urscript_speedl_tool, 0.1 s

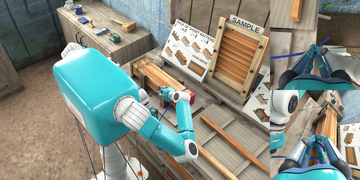R 96 1067 1029, -44 51 74, 88 8 47, 0, tips 0 -4 125, 7 0 126, 0 4 127, -7 0 127. L 66 1231 908, 45 78 -43, -17 -39 -90, 0, tips 0 3 124, 7 0 128, 0 -5 127, -6 0 128. Base. Camera 2093, -4 71 70, 100 6 0

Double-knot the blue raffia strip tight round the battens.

speedl(in_tool([-0.037, -0.017, 0.008, 0.02, -0.44, -0.43]), a=5) # right
rq_move(255) # right
set_thumb([0.000, 0.000, 0.000]) # right
set_index([0.000, 0.000, 0.000]) # right
set_middle([0.000, 0.000, 0.000]) # right
set_ring([0.000, 0.000, 0.000]) # right
speedl(in_tool([0.009, 0.011, 0.006, 0.08, 0.29, -0.05]), a=5) # left
rq_move(255) # left
set_thumb([0.000, 0.000, 0.000]) # left
set_index([0.000, 0.000, 0.000]) # left
set_middle([0.000, 0.000, 0.000]) # left
set_ring([0.000, 0.000, 0.000]) # left
set_base([0.000, 0.000, 0.00])
